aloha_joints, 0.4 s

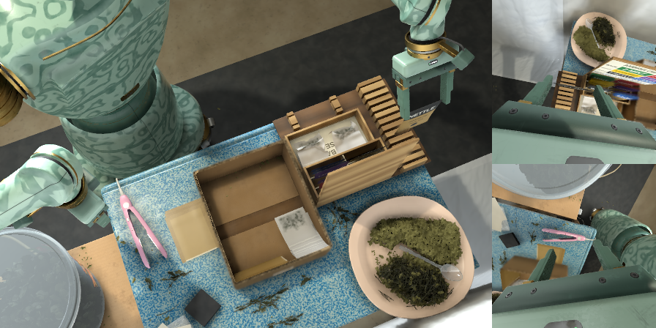R joints 120 64 -78 135 -114 129 -67, 394 -252 214, -6 0 -100, -100 -8 6, 72. L joints 102 50 -61 76 108 -95 28, 720 342 224, 48 -21 -85, -40 -92 0, 79. Torso joints 139. Base. Camera 795 -219 1147, -25 23 -94, 72 69 -2
[1.784, 0.874, -1.070, 1.330, 1.893, -1.661, 0.489, 0.71, 2.097, 1.124, -1.358, 2.350, -1.995, 2.254, -1.177, 0.66, 0.139, 0.000, 0.000, 0.000]

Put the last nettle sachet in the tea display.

[1.830, 0.847, -1.130, 1.543, 1.923, -1.742, 0.769, 0.70, 2.097, 1.124, -1.357, 2.350, -1.995, 2.254, -1.176, 0.66, 0.139, 0.000, 0.000, 0.000]
